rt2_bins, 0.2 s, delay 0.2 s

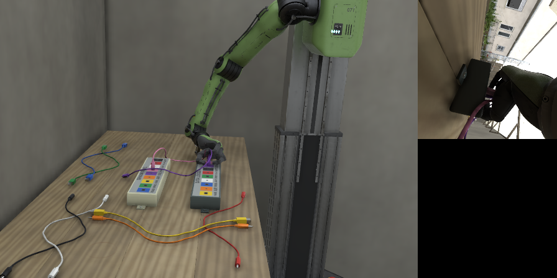R 163 -441 53, 89 -31 -34, 37 92 15, 15, tips 17 27 107, 17 68 108, 6 46 71, -10 40 65. Base. Camera 1578 -545 543, -96 7 -27, 6 100 4

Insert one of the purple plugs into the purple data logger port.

0 121 128 133 129 129 132 208 128 128 128 128 127 128 128 127 129 128 128 128 128 128 128
